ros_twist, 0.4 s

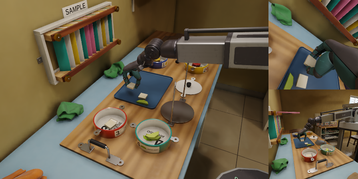R 719 -274 88, 0 0 -100, 87 -50 0, 32, tips 15 21 122, 23 68 123, 6 68 124, -8 29 67, -16 31 59. Base. Camera 629 539 640, 8 -81 -58, -100 -8 -2

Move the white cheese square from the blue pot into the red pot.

twist: {linear: {x: 0.074, y: 0.217, z: 0.002}, angular: {x: -0.01, y: -0.01, z: -0.09}}
gripper: {position: 0.017}
thumb: {thumb_x: 0.000, thumb_y: 0.000, thumb_z: 0.000}
index: {index_x: 0.000, index_y: 0.000, index_z: 0.000}
middle: {middle_x: 0.000, middle_y: 0.000, middle_z: 0.000}
ring: {ring_x: 0.000, ring_y: 0.000, ring_z: 0.000}
little: {little_x: 0.000, little_y: 0.000, little_z: 0.000}
cmd_vel: {linear: {x: 0.000, y: 0.000}, angular: {z: 0.000}}
